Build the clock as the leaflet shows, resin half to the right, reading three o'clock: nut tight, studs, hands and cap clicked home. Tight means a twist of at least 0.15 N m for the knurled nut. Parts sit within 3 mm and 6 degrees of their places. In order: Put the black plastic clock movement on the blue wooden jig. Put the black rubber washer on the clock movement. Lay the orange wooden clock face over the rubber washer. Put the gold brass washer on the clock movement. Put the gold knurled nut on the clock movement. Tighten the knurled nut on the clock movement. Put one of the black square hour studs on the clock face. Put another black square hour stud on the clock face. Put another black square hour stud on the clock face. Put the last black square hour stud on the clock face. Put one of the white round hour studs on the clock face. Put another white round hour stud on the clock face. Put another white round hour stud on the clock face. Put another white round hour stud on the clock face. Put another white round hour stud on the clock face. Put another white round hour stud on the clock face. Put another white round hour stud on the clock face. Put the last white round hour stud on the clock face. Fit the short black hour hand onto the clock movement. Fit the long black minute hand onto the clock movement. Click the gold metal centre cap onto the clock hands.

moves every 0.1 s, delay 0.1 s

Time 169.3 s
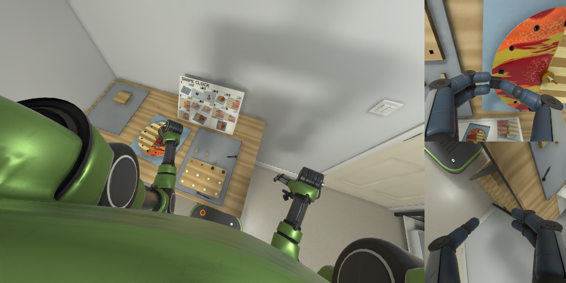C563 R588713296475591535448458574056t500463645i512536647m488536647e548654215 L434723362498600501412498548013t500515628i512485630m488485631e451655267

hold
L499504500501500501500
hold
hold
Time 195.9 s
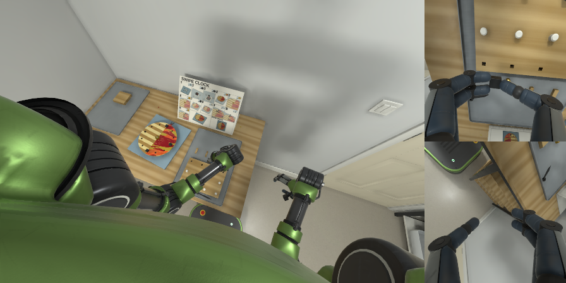C563 R588713296475590535448457574056t500463645i512536647m488536647e548654215 L506723326505600498407505536013t500515629i512485630m488485630e454655267

L419491541501503502500
L418496541
L417499541501503503500
L417499542502503503500
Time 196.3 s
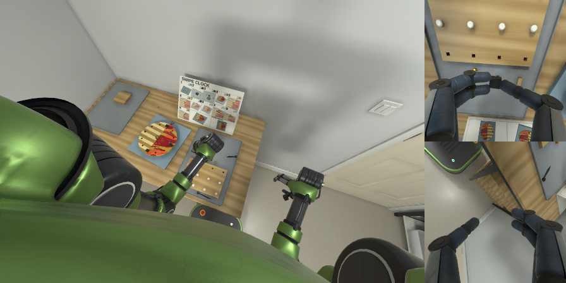C563 R588713296475591535448457574056t500463645i512536647m488536647e548654216 L483718339504600498408504538013t500515629i512485630m488485630e449655262

L417500542
L417500542502503503500
L417500542
L416500542502503503500
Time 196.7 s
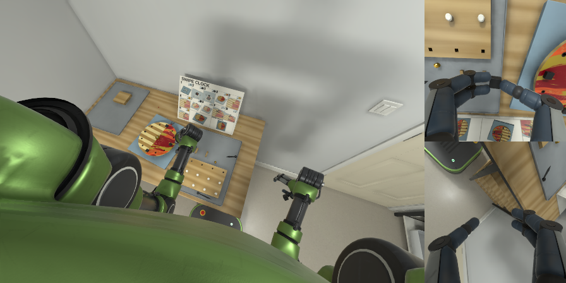C563 R588713296475591535448457574056t500463645i512536647m488536647e548654216 L458718352502600499409502541013t500515629i512485630m488485630e451655262

L416500542
L416500542502503502500
L417499542502503502500
L417499543
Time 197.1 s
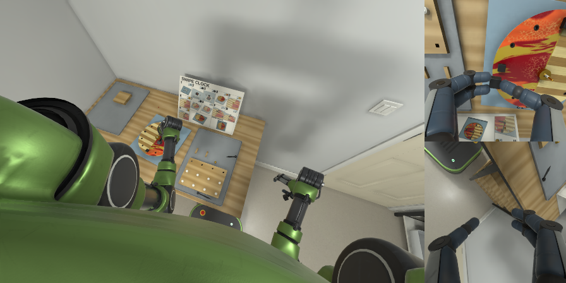C563 R588713296475591535448457574056t500463645i512536647m488536647e548654215 L433718365500600499410501543013t500515629i512485630m488485630e451655271

L417499543501502503500
L417499543501502503500
L421504540502503503500
L429512536
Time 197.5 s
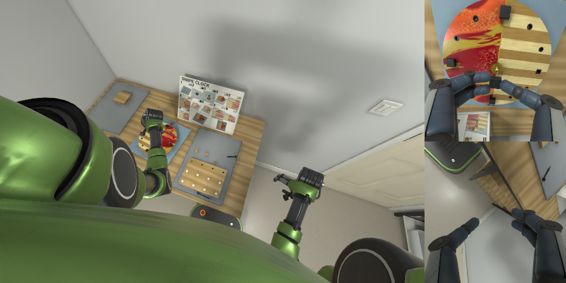C563 R588713296475591535448458574056t500463645i512536647m488536647e548654215 L408718378499600500411499545013t500515629i512485630m488485630e446652287

L445519527
L465523518501501501500
L482521509
hold
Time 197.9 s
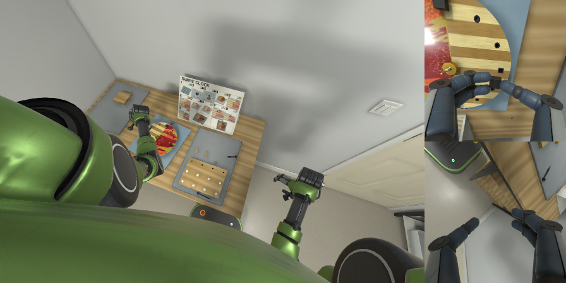C563 R589713295475591534448458574056t500463645i512536647m488536647e549654215 L389723387497600501412497547013t500515629i512485630m488485630e437646300

L498506500
hold
hold
hold
